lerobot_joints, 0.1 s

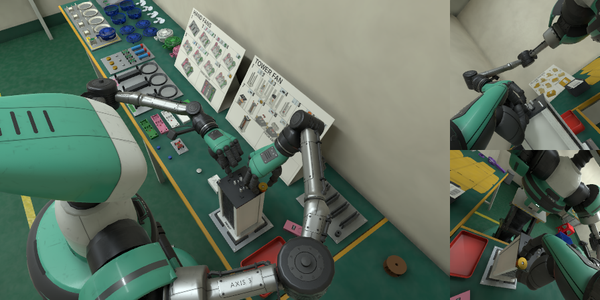R joints 105 31 -92 83 132 -105 -107, 427 -88 249, 0 1 -100, -96 26 0, 27, tips 15 26 124, 24 68 126, 6 68 125, -10 40 66, -22 39 59. L joints 62 61 -66 121 146 -36 -77, 379 0 241, 1 -71 -71, 2 71 -71, 0, tips 21 -44 80, 17 -47 124, 6 -43 75, -10 -40 66, -22 -39 60. Torso joints 248. Base. Camera 117 -419 985, 31 53 -79, 83 -55 -4
{"right_j1.pos": 104.9, "right_j2.pos": 30.6, "right_j3.pos": -91.7, "right_j4.pos": 82.9, "right_j5.pos": 132.0, "right_j6.pos": -105.5, "right_j7.pos": -106.5, "right_grip.pos": 28, "right_thumb_x.pos": 14.9, "right_thumb_y.pos": 25.7, "right_thumb_z.pos": 124.1, "right_index_x.pos": 23.6, "right_index_y.pos": 68.1, "right_index_z.pos": 125.7, "right_middle_x.pos": 6.4, "right_middle_y.pos": 68.1, "right_middle_z.pos": 125.4, "right_ring_x.pos": -9.9, "right_ring_y.pos": 40.0, "right_ring_z.pos": 66.0, "right_little_x.pos": -21.6, "right_little_y.pos": 39.4, "right_little_z.pos": 59.2, "left_j1.pos": 61.8, "left_j2.pos": 61.5, "left_j3.pos": -65.6, "left_j4.pos": 120.7, "left_j5.pos": 146.3, "left_j6.pos": -36.1, "left_j7.pos": -76.5, "left_grip.pos": 0, "left_thumb_x.pos": 21.3, "left_thumb_y.pos": -44.0, "left_thumb_z.pos": 80.4, "left_index_x.pos": 17.4, "left_index_y.pos": -46.9, "left_index_z.pos": 124.1, "left_middle_x.pos": 6.1, "left_middle_y.pos": -43.4, "left_middle_z.pos": 74.7, "left_ring_x.pos": -9.7, "left_ring_y.pos": -40.4, "left_ring_z.pos": 66.2, "left_little_x.pos": -22.0, "left_little_y.pos": -38.9, "left_little_z.pos": 59.9, "t1.pos": 247.7, "forward.pos": 0.0, "left.pos": 0.0, "turn_left.pos": 0.0}

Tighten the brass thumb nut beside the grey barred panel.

{"right_j1.pos": 104.8, "right_j2.pos": 32.0, "right_j3.pos": -91.5, "right_j4.pos": 84.1, "right_j5.pos": 132.3, "right_j6.pos": -103.7, "right_j7.pos": -103.8, "right_grip.pos": 19, "right_thumb_x.pos": 14.9, "right_thumb_y.pos": 29.6, "right_thumb_z.pos": 124.1, "right_index_x.pos": 23.6, "right_index_y.pos": 62.3, "right_index_z.pos": 125.7, "right_middle_x.pos": 6.4, "right_middle_y.pos": 63.3, "right_middle_z.pos": 125.3, "right_ring_x.pos": -10.0, "right_ring_y.pos": 40.1, "right_ring_z.pos": 65.4, "right_little_x.pos": -21.5, "right_little_y.pos": 38.7, "right_little_z.pos": 59.2, "left_j1.pos": 61.6, "left_j2.pos": 61.0, "left_j3.pos": -66.1, "left_j4.pos": 120.4, "left_j5.pos": 145.8, "left_j6.pos": -35.9, "left_j7.pos": -76.7, "left_grip.pos": 0, "left_thumb_x.pos": 21.5, "left_thumb_y.pos": -44.1, "left_thumb_z.pos": 80.2, "left_index_x.pos": 17.3, "left_index_y.pos": -44.9, "left_index_z.pos": 123.1, "left_middle_x.pos": 6.2, "left_middle_y.pos": -43.1, "left_middle_z.pos": 75.4, "left_ring_x.pos": -9.5, "left_ring_y.pos": -39.9, "left_ring_z.pos": 66.7, "left_little_x.pos": -22.0, "left_little_y.pos": -38.9, "left_little_z.pos": 59.9, "t1.pos": 247.4, "forward.pos": 0.0, "left.pos": 0.1, "turn_left.pos": 0.0}
